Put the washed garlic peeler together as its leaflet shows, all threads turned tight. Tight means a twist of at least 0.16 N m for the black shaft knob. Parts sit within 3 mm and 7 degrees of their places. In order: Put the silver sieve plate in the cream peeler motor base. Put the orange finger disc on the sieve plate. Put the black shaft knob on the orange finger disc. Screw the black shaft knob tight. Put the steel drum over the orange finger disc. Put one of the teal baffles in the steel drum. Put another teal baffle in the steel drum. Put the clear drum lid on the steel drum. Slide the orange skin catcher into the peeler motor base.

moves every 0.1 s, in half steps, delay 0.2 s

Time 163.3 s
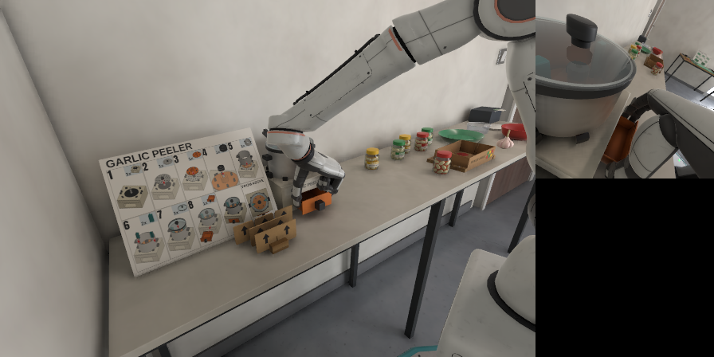C525 R527603431491598516587500550095t522506676i534623678m509622678r486561580l468560572e585489355

R505474495t500493500i500508500m500509500r500497504l501497503
R512456491498500500500t500494500i500508500m500509500r500496505l500498504
R534458486r500497508l501497508
R555472483498502499500l501499505
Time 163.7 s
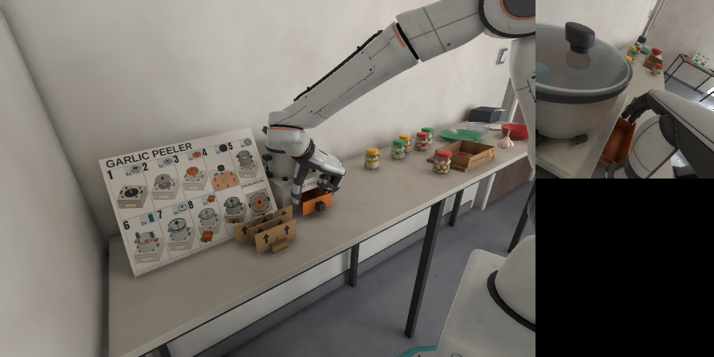C525 R528600430491598516587500550107t522502677i534630678m509629678r486559582l469558574e586489354

R573488480497502497500
R581502479495502497500r500500503l501500502
R570520481495502497500r500500503l500500502
R553534487r500500503l500500502
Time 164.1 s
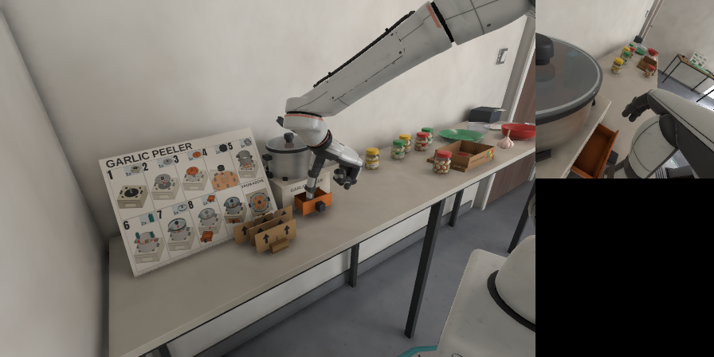C525 R543596425492599513587501549113t522499676i534633678m509633678r486557589l469556580e599483348

R529546493r500500503l500500503
R508548500500502498500r500500503
R492530516
R483506533l501499501
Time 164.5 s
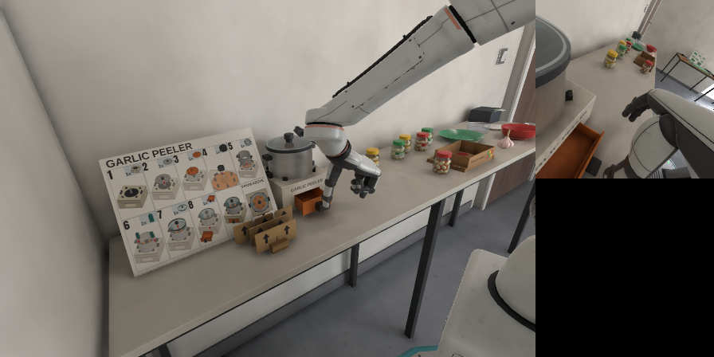C525 R550603423493599512587501549113t522499676i534633678m509633678r486557593l469556583e601483347

R479494542
R479494542t500501500
R482494535
R486496528
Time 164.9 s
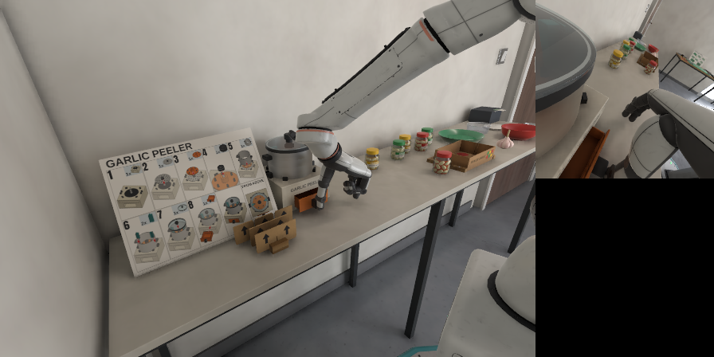C525 R546605431493599511588500548113t521499676i534633678m509633678r486557594l470555585e595485352

R489498521
R492498516
R496498509
hold
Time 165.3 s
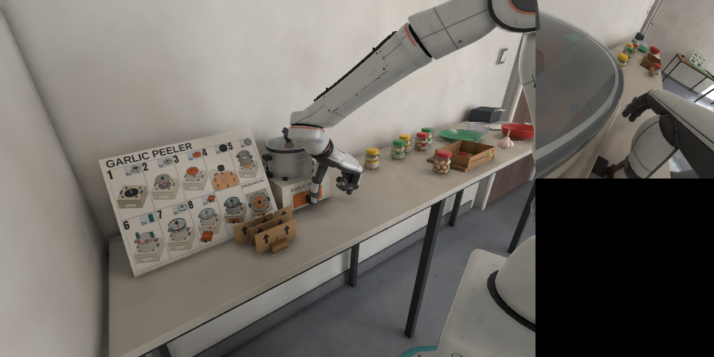C525 R542605437494599511588500548112t521500676i534633678m509633678r486557594l470555585e591487356

hold
R509490486t504500501
R516480472
R519460469
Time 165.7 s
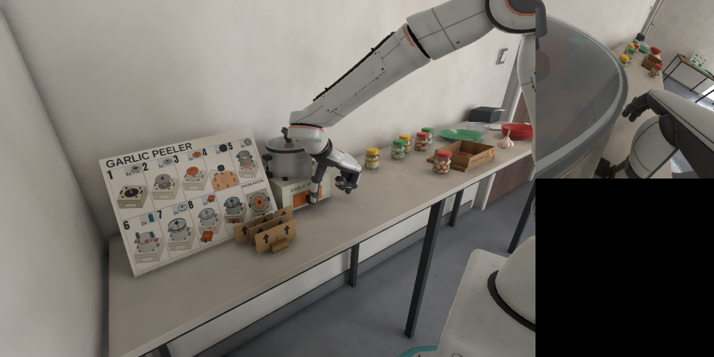C525 R542605437493599511587500549112t519500676i534633678m509633678r486557594l470555585e590488357

R517442475t499500500
R514430480
R510428483
R509442487
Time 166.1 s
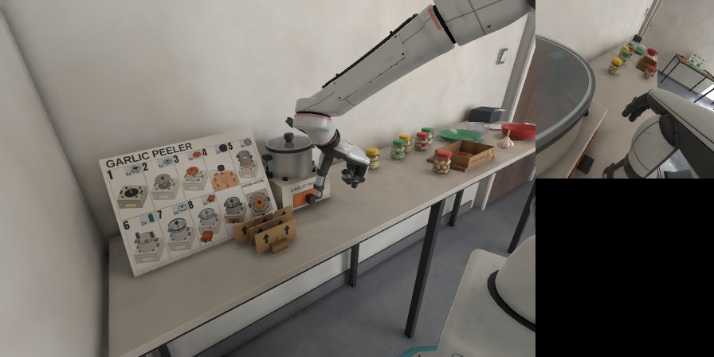C525 R546595431493599512587500549112t522500677i534633678m509633678r486557594l470555585e597484351

R506458490
R503478495
R501492498
hold
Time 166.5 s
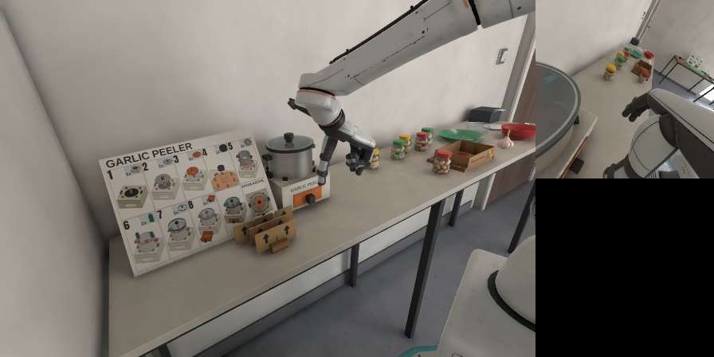C525 R547584429493599512587500548112t521500677i534633678m509633678r486557594l470555585e603482346

hold
hold
hold
hold
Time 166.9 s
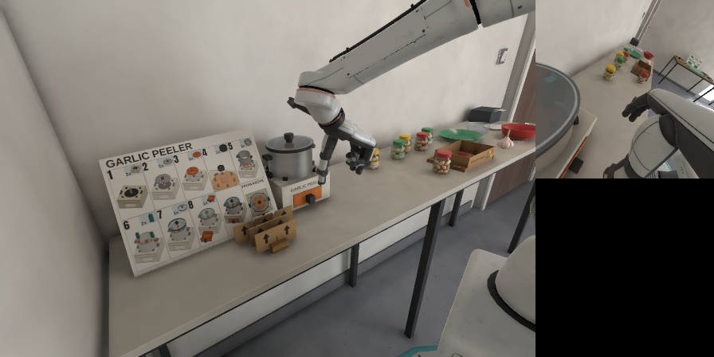C525 R547583429493599512587500548112t521500677i534633678m509633678r486557594l470555585e604482346

hold
hold
hold
hold
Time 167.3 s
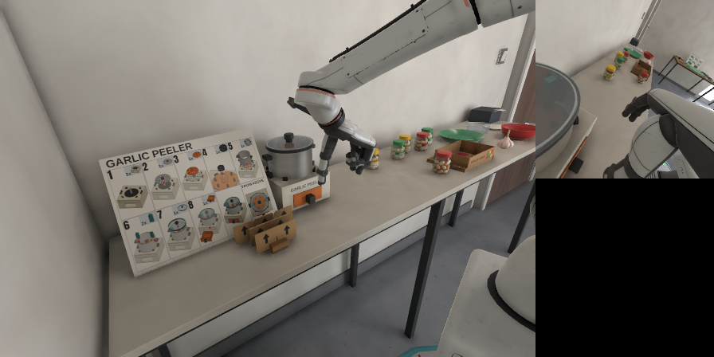C525 R547583429493599512588500548112t521500677i534633678m509633678r486557594l470555585e604482346

done
